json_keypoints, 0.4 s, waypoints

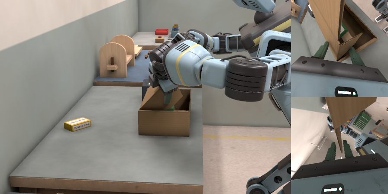R 428 -34 249, -8 100 0, -74 -6 -67, 24. L 477 215 150, 14 -67 -73, -57 55 -61, 66. Base. Camera 264 1639 548, 18 -94 -28, -98 -18 -1
{"right": {"points": [437.3, -153.8, 248.6, 444.4, -33.0, 263.6, 411.6, -35.4, 234.2]}, "left": {"points": [460.1, 295.3, 237.2, 452.3, 238.6, 123.3, 501.2, 191.3, 176.0]}, "base": [0.0, 0.0, 0.000]}

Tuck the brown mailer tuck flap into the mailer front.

{"right": {"points": [434.5, -154.3, 246.9, 433.1, -34.1, 254.0, 419.0, -35.1, 239.8]}, "left": {"points": [458.7, 303.1, 245.3, 450.9, 246.5, 131.4, 499.6, 199.2, 183.9]}}
